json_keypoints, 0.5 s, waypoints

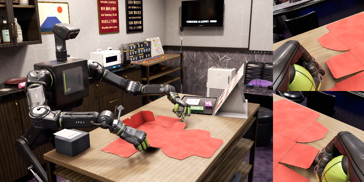R 674 -178 25, 12 43 -89, 98 9 17, 0, tips 21 44 81, 18 47 124, 6 44 74, -10 40 66, -22 38 60. L 687 245 23, 21 -45 -87, -96 8 -28, 0, tips 21 -44 80, 17 -46 124, 6 -43 74, -10 -40 66, -23 -39 59. Base. Camera 1269 -1194 592, -51 83 -25, 85 52 -3
{"right": {"points": [660.2, -229.7, 132.3, 664.3, -178.8, 23.2, 683.9, -177.0, 26.6], "thumb": [21.3, 43.9, 80.6], "index": [17.6, 47.4, 124.4], "middle": [6.3, 43.6, 74.2], "ring": [-9.9, 40.4, 66.3], "little": [-22.3, 38.5, 59.9]}, "left": {"points": [661.5, 298.3, 127.1, 677.3, 245.5, 20.0, 696.5, 243.8, 25.6], "thumb": [21.4, -43.6, 80.4], "index": [17.4, -46.3, 124.0], "middle": [5.8, -43.5, 74.3], "ring": [-10.0, -40.0, 66.3], "little": [-22.6, -39.2, 59.5]}, "base": [0.0, 0.0, 0.000]}

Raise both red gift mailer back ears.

{"right": {"points": [666.4, -228.6, 120.3, 670.0, -177.8, 11.2, 689.6, -175.8, 14.5], "thumb": [21.5, 43.9, 80.3], "index": [17.6, 46.8, 124.4], "middle": [6.3, 43.6, 74.1], "ring": [-9.9, 40.6, 66.3], "little": [-22.3, 38.5, 59.8]}, "left": {"points": [664.0, 288.7, 114.4, 679.8, 236.0, 7.3, 698.9, 234.3, 12.8], "thumb": [21.4, -43.7, 80.2], "index": [17.1, -47.2, 124.6], "middle": [5.7, -43.1, 74.0], "ring": [-9.8, -39.8, 66.7], "little": [-22.6, -39.2, 59.4]}, "base": [0.0, 0.1, 0.000]}
